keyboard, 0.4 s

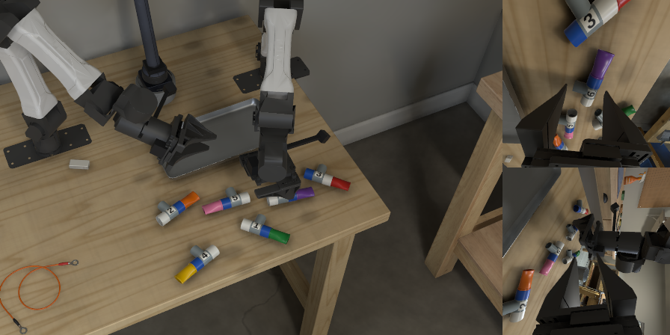R -46 1187 1007, 90 41 -15, 43 -90 8, 34. L 129 1297 977, -1 100 -3, 36 -2 -93, 64. Camera 2139, 3 78 62, 100 -4 0

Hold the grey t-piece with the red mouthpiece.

R> x1 L> d29 r22 w31 q39 j1 x1
